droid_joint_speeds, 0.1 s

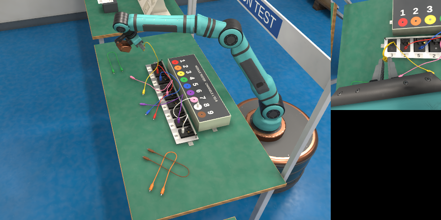R joints 14 29 62 -21 111 -37, 815 -267 980, -44 -24 -87, -34 94 -8, 12. Base. Camera 925 1175 1962, -11 -68 -72, -99 17 0

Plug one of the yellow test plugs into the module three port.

[0.01, -0.01, 0.27, 0.04, -0.03, 0.02, 1.00, 0.000, 0.000, 0.00]
